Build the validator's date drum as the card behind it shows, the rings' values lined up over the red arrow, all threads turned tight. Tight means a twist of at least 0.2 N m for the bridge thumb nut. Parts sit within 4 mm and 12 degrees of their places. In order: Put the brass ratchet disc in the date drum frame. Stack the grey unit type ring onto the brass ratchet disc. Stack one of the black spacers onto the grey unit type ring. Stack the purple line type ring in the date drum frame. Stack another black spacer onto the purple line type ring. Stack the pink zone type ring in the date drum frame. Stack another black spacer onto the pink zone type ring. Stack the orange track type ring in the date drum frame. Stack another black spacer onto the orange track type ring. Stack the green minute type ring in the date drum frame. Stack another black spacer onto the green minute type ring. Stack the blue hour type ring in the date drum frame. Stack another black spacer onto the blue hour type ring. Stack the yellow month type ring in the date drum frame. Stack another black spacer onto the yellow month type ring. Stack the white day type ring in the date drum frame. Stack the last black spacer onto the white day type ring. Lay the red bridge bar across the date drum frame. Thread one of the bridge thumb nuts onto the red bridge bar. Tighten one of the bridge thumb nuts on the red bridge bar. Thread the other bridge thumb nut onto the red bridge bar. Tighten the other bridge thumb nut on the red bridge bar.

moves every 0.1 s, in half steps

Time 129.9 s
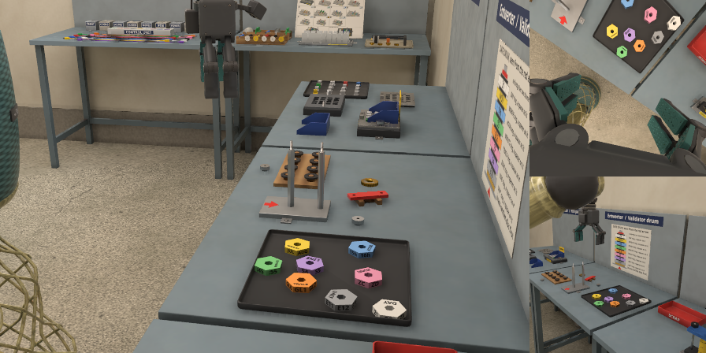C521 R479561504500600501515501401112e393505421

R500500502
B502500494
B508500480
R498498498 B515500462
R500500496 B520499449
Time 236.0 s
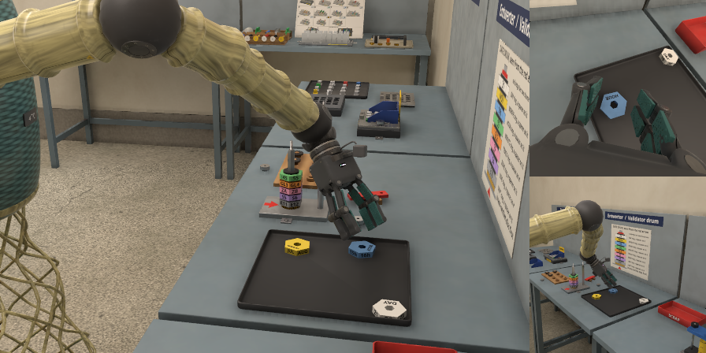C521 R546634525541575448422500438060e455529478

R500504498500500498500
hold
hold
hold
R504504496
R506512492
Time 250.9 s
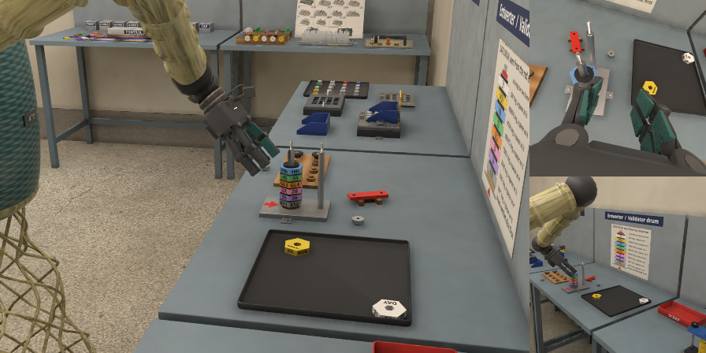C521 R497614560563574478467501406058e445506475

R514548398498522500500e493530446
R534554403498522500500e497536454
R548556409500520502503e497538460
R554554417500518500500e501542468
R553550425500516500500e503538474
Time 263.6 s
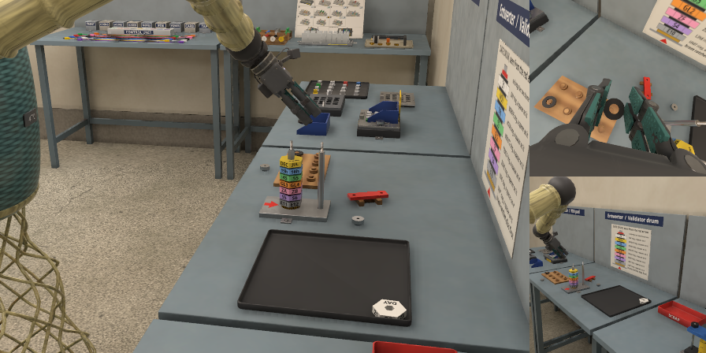C521 R525602619567574503505500400033e453506515

R470464377500528502500
R472472377500526502500
R472484377498522502500
R474494384498518500500e472480421
R480504406498512500500
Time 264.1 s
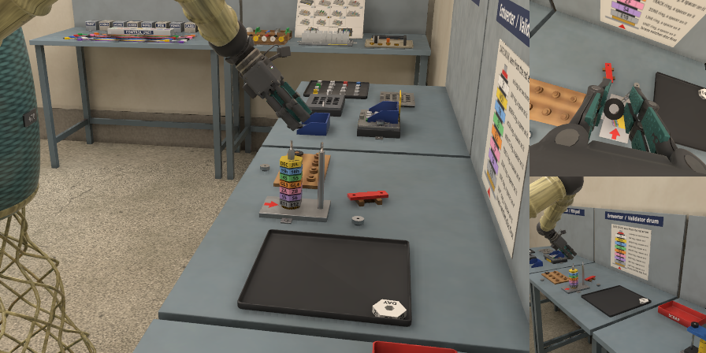C521 R516596584566574489483501402033e445496493

R487510430
R491510460
R496504482500502502500
R498502494
hold
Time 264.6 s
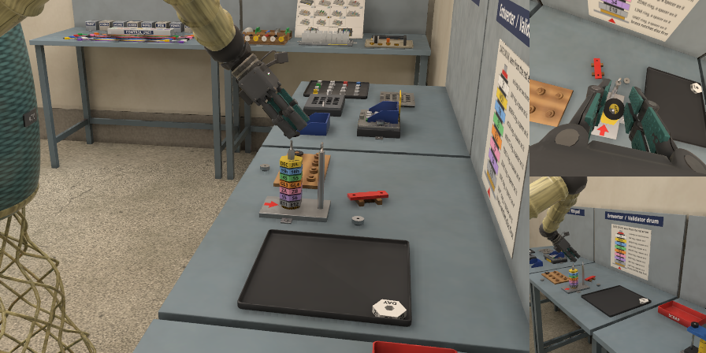C521 R515597576565575487481500402033e442495485

hold
hold
R498506500
R498512500
R500520500
R500528500
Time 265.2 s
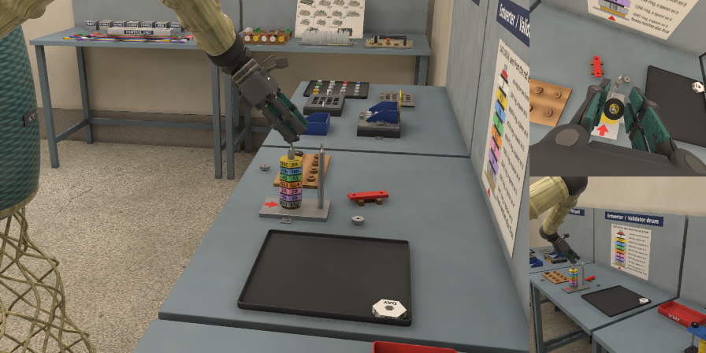C521 R515600576565575487481500402033e443496486

R498530500
R498526500
R498522502
R500522502e510516502
R500522500e510518500
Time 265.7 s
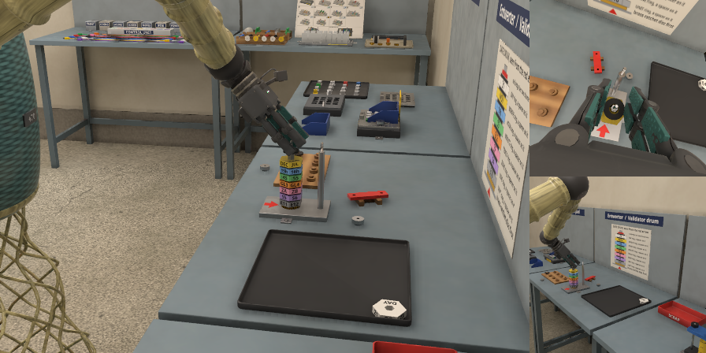C521 R514608576565575487481500402033e446500487

R500520500
R500512500
R498508500500500500514
hold
R500502500
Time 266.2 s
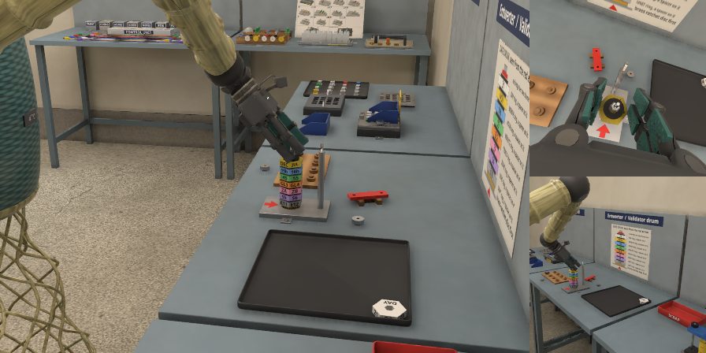C521 R514610576565575487481500402047e447502487

hold
hold
hold
R500490500
R500476500
R500454498
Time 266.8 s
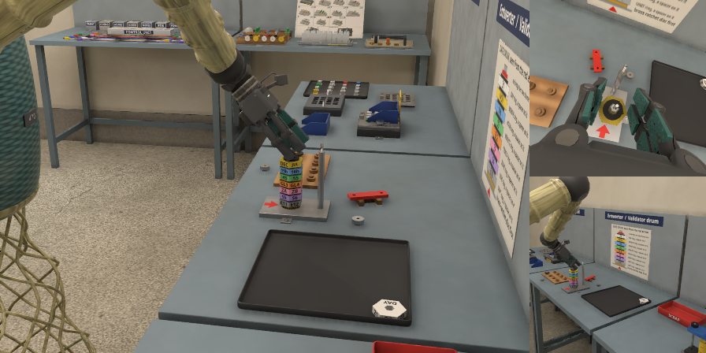C521 R515608576565575487481500402047e446501487

R504438492500504500503
R519442466500516498500e480476482
R535462437500526500500e486490478
R548486415500534500500e494502478
R552502403500540500504e502510482
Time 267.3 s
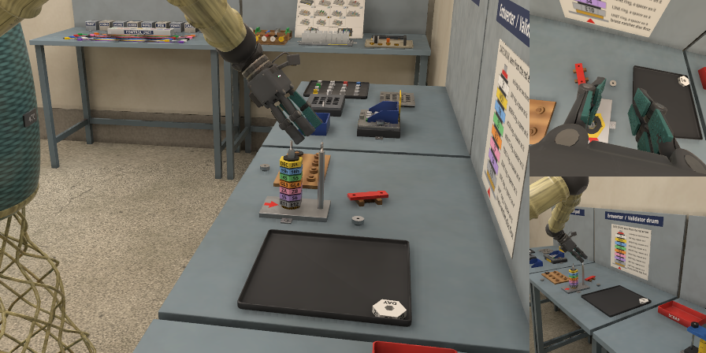C521 R521597563562574476464500407050e441496482

R548516399498544500500e508518486
R542528399498544500500
R538536399500544500500
R536542397500546498500
R534546399498546498500
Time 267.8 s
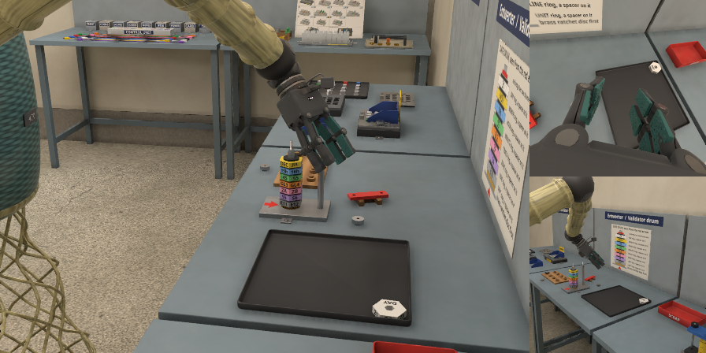C521 R533604535547575453429500429054e444503478

R532548401498544500500
R530550401500540500500e518550482
R530550397500536498500
R528550393498530500500
R526548393498526500500
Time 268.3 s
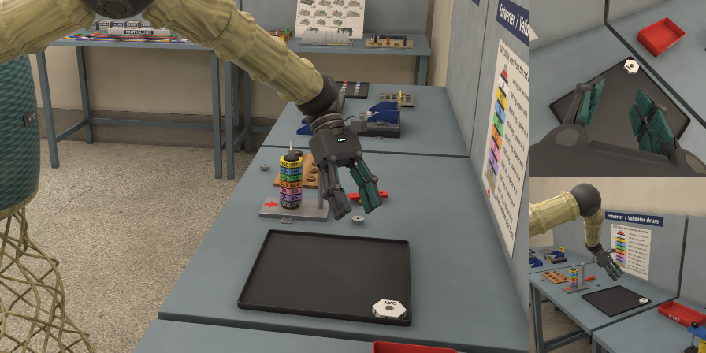C521 R541618507527575439409500459054e448515473

R524546393500520498500
R524546393500516498500
R522542396500512500500
R518540406500506500500
R515530426500502500500
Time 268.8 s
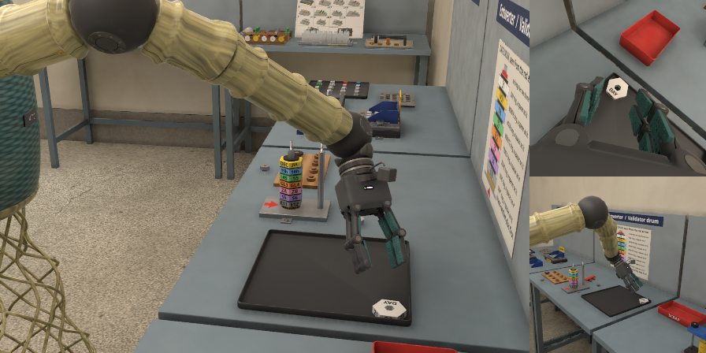C521 R548630479518575436404500472054e448526464

R509520446
R505510470498500498500
R502504488
hold
R500498500500500500500
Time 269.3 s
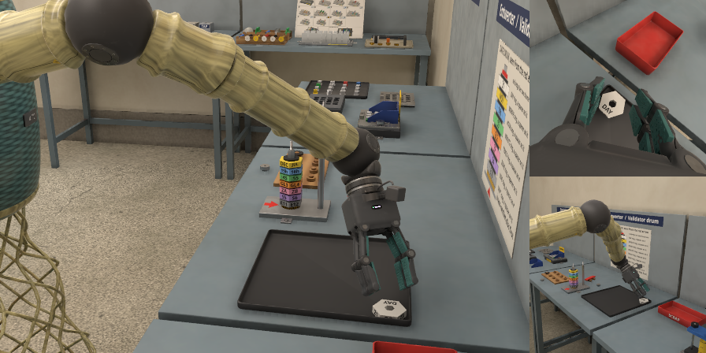C521 R549633471518574435404500473054e448528461

hold
hold
R500506498
R502512494
R502518492
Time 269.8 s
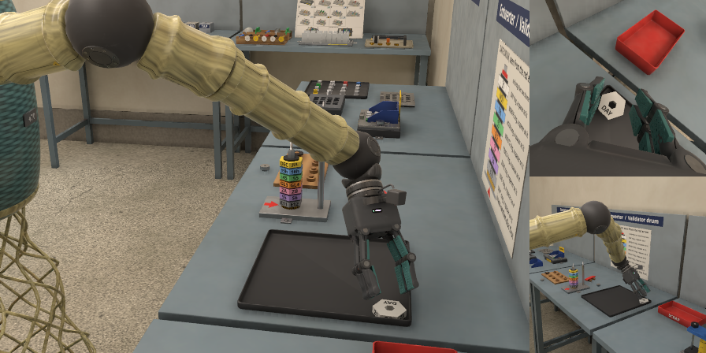C521 R549635470518574435404500473054e448529461

R502522494
R502520496500498500500
R502516500
R500510500
R498506500
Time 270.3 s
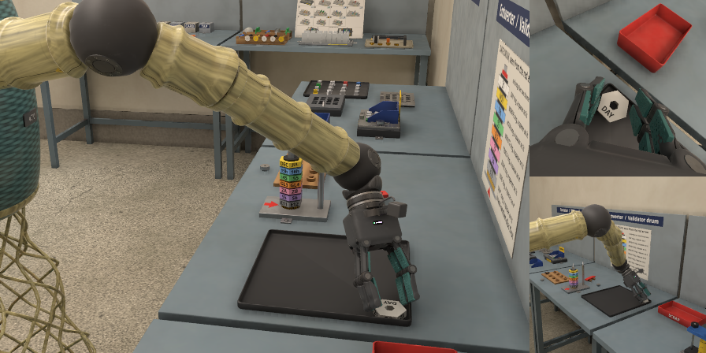C521 R550640469519574436404500472054e449532461

hold
hold
R500500502500500500486
hold
hold
hold
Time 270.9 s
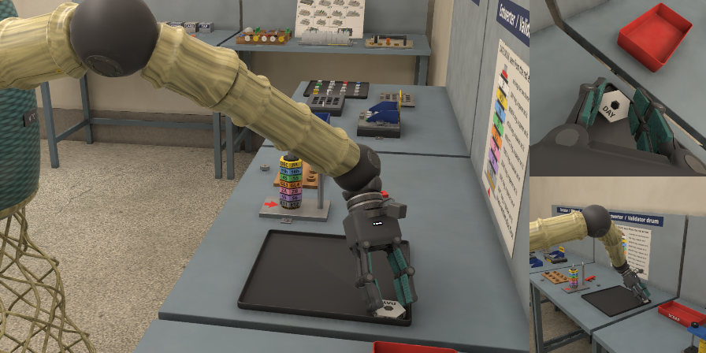C521 R550640469519574436404500472047e449532461

hold
hold
R500488500500500500490
R498474502e494492492
R494452514500504500500
R491436530500508500500
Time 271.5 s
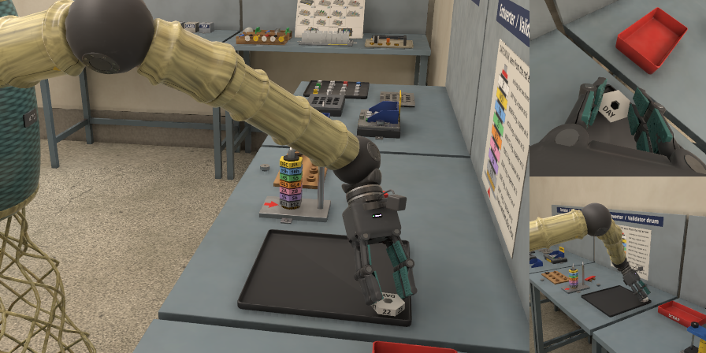C521 R549635470518574436404500473047e448530461

R485424558500516500500
R476424585500520500500
R470430601498522500500
R466438609500522500500
R464446613500520502500
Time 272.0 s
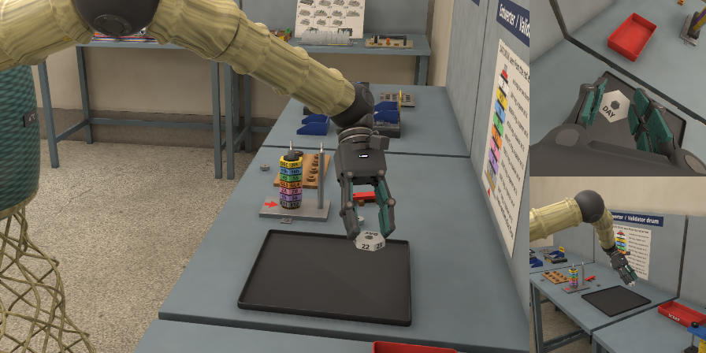C521 R543616492508574434401501489047e449519472

R462452615500518502500
R462456615500518500500
R462458617500516500500
R460462619500516502500
R460464619500516502500
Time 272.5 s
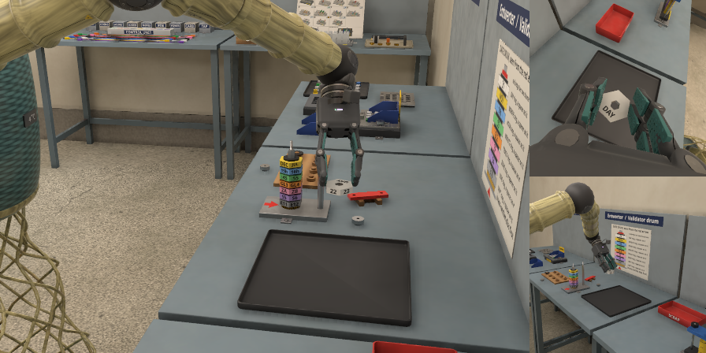C521 R532604523497574433400500505047e452513489

R460468619500514500500e510482578
R458470619500512500500e502468592
R456474619500512500500e500470596
R456478619500510500500e494466604
R458484615500508500500e492474600
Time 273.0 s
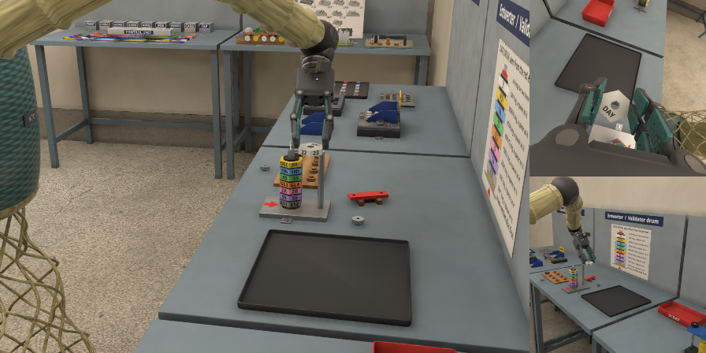C521 R522597552490574434401500515047e452505513

R460490607500506500500e496492580
R468498585500504502500e501506558
R477502560e501504540
R487502536502502500500
R492500518
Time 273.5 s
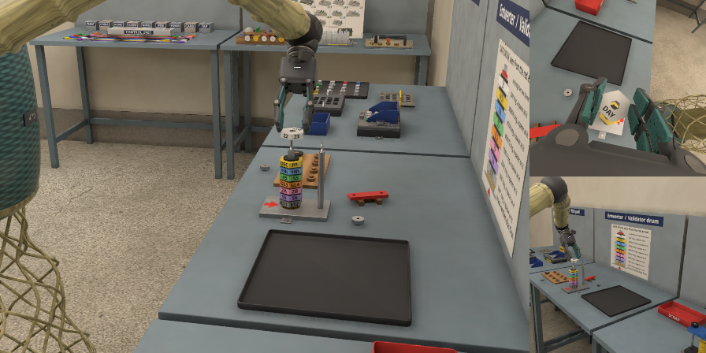C521 R514595576487574434402500519047e452504529

hold
hold
hold
hold
R498504500
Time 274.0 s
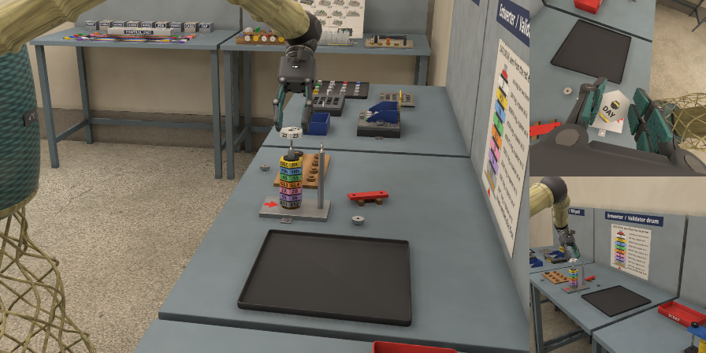C521 R513596576487574434402500519047e452504529

R498510500
R500520502
R500528502
R498530502
R498526500
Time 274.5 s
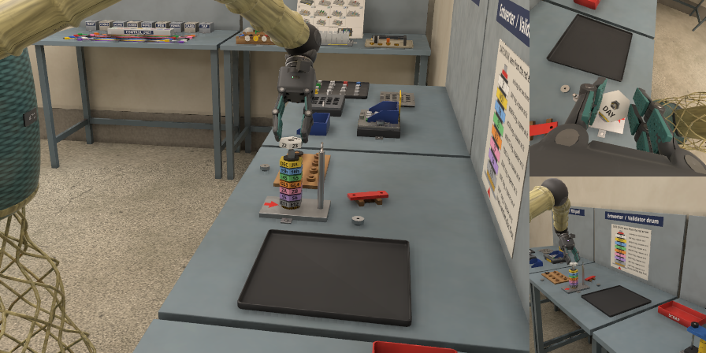C521 R513602576487574434402500519047e453507529

R498522500
R500520500
R500520502
R498520500
R498514500
